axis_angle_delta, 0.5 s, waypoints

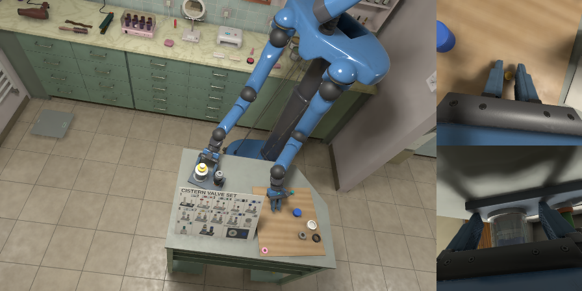R 686 126 884, 57 44 -69, -61 79 0, 94. L 443 510 887, 18 59 -79, 96 -30 0, 23. Base. Camera 1170 714 2287, -38 -41 -83, -86 49 15

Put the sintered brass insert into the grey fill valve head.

right position: -0.2 -0.2 -1.2; rotation: -0.60 0.80 0.04 1.4
left position: 0.2 0.0 -0.1; rotation: -0.14 0.98 -0.11 0.1; gripper: 0.0
base: 0.0 0.0 0.0
